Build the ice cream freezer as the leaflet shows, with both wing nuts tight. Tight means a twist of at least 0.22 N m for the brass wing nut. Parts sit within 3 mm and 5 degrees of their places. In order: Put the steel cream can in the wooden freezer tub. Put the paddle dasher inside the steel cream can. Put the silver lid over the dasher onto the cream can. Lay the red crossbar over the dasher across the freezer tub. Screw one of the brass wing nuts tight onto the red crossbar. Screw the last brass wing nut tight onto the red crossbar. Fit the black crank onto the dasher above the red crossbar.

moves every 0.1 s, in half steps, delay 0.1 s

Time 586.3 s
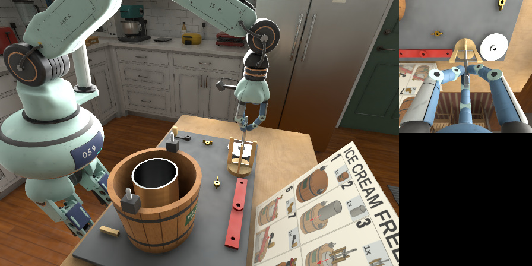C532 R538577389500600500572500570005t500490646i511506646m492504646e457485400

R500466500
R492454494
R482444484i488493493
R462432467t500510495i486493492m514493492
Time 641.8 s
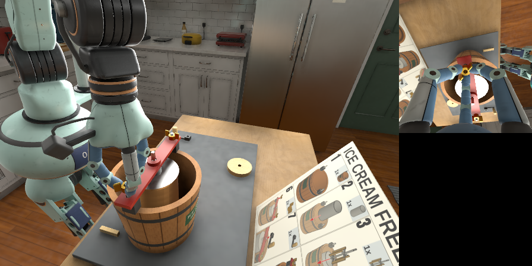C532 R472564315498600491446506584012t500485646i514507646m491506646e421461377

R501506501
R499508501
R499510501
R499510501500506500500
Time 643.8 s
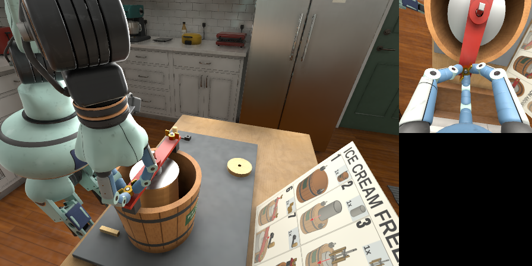C532 R471566314501600509569506428012t500485646i514508646m491507646e422466370

R496502504501612501500t501509495
R496502504501612501500t501509495
R496502504499610501500t501509495
R497502506499612501500t501509496
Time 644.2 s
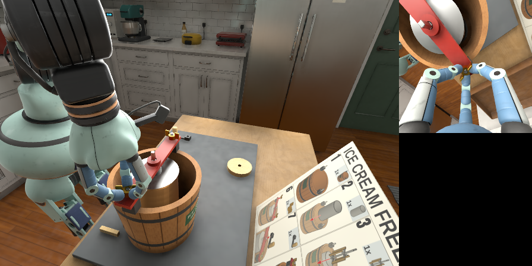C532 R471566314507600506493506400012t500485646i514507646m491507646e420463372

R499502507500614500500t501510496
R499502507500614500500t501510496m505495497
R500502506501610501500t501510495i485492491
R503502506501612501500t501510495
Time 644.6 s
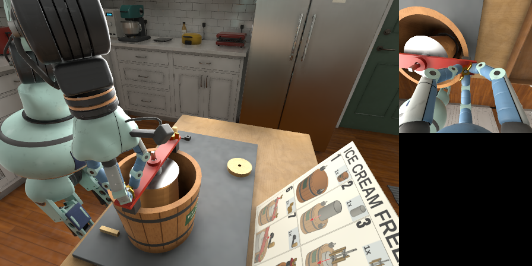C532 R471566315509600498421506439012t500485646i514507646m491506646e419461375

R503502506499612501500t501510495
R503502506499610501500t501510495
R504502504500612500500t501510495
R504502501500604500500t501510495m505496497
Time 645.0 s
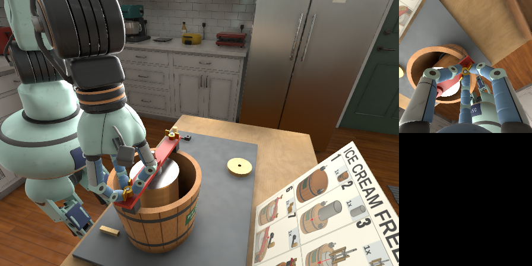C532 R471566315505600492402506519012t500485646i514507645m491506646e420461377

R501502501500564500500t501510495
R501502501t501510495
R501502501500504500500t501510495
Rt501510495
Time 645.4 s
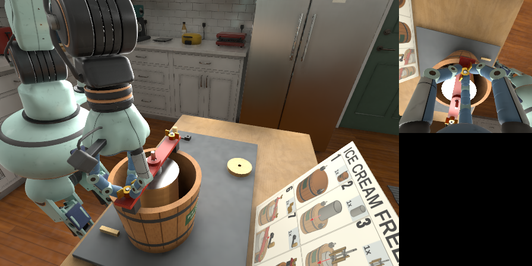C532 R471567315502600491417507555012t500485646i513507645m490506646e420461377

Rt501510495
Rt501508497i489493494m504498498
Rt500503499i496498498m501499499
R500500500t500499500i501500500m499500500
R500496500t500497500i503502500m497501500
R500492497t500495500i504502500m495502500
R499490496501500501500t500484500i514509500m482510500
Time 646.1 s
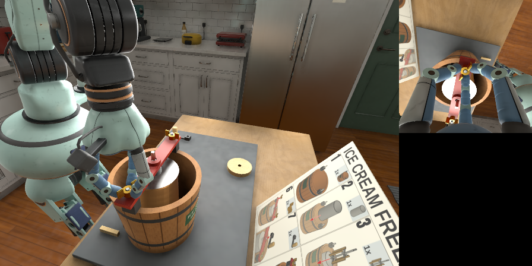C532 R471566315502600491417507555018t500481646i516509646m488507646e420461377

R499490496506500503500t500486500m484509501
R501492496510498501500t500491500i509505501m488507501
R500494497510498501500
R490496504507500501500
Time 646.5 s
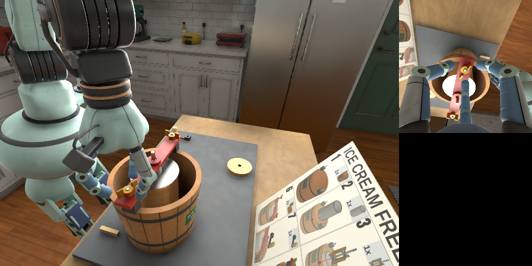C532 R471564315500600497416502555047t500468646i528516646m473515646e421462375

R480498508507500501500
R476500501
R476500490
R476500490
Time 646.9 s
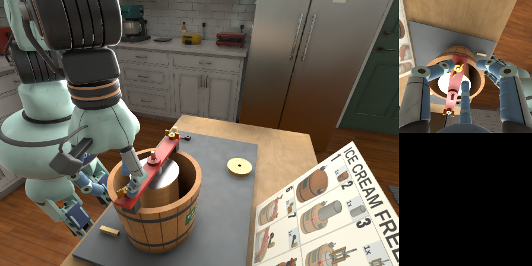C532 R467564315500600500416500555048t500468646i528516647m473515647e419461375

R473500496
R473500507
R476500516
R482502521
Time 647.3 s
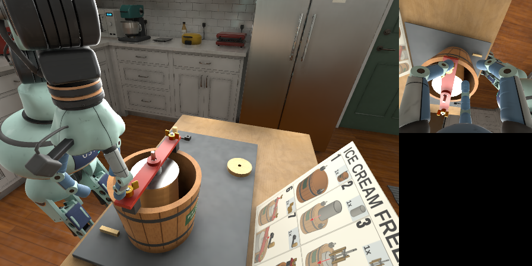C532 R461564316500600500416500555049t500466647i528516647m473515647e416459377

R489500525
R499500530t500504499
R507500530
R516500524t500504499
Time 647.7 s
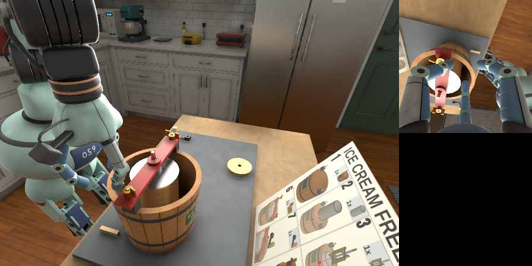C532 R460564321500600500416500555048t500468646i528516647m473515647e415457380

R523500517
R528500509
R530500501t500499501
R527500490t500497501
